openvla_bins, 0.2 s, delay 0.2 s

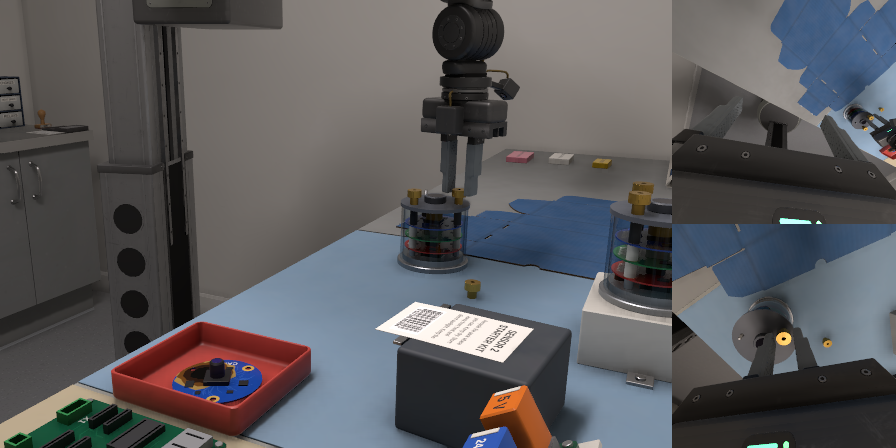R 176 -55 937, -1 97 26, 73 18 -66, 26. L 356 -458 1253, -1 97 26, -18 25 -95, 110. Base. Camera 1130, 1 -97 -26

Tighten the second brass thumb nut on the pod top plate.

128 128 128 129 43 105 60 128 128 128 128 128 128 255 128 128 128
